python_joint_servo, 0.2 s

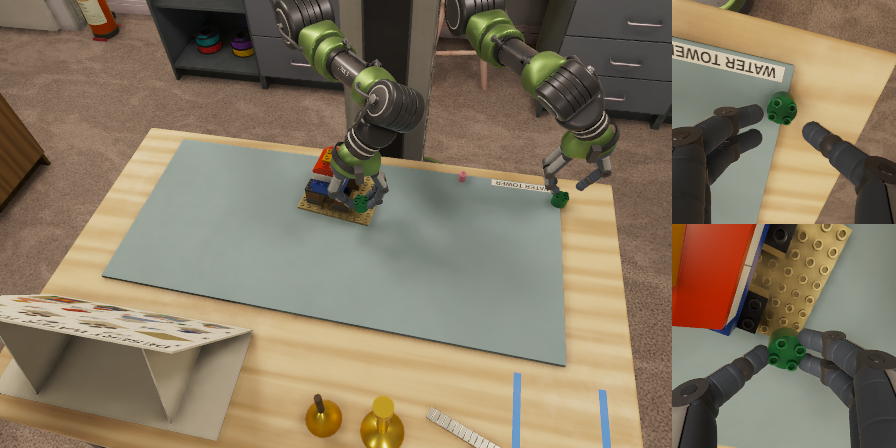R joints -42 17 82 -37 -110 -81, 466 47 73, -3 3 -100, -38 92 4, 21, tips 0 -19 144, 12 20 146, -12 19 146. L joints 29 -11 113 -37 -86 -114, 343 442 68, 0 0 -100, -14 99 0, 32, tips 0 24 144, 12 -25 146, -12 -25 146. Torso joints 628. Base. Camera 1065 198 816, -57 -20 -80, -24 97 -6
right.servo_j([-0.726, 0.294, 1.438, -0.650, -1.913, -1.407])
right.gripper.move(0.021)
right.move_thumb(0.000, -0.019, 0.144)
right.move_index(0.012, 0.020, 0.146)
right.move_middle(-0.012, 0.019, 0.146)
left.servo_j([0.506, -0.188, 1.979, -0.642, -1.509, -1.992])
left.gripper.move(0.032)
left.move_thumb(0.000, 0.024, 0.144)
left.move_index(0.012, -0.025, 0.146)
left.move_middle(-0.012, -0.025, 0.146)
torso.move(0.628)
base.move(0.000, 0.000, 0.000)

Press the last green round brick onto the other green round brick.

right.servo_j([-0.733, 0.288, 1.382, -0.631, -1.863, -1.359])
right.gripper.move(0.007)
right.move_thumb(0.000, 0.010, 0.130)
right.move_index(0.012, -0.008, 0.133)
right.move_middle(-0.012, -0.008, 0.133)
left.gripper.move(0.044)
left.move_thumb(0.000, 0.032, 0.146)
left.move_index(0.012, -0.030, 0.147)
left.move_middle(-0.012, -0.030, 0.147)
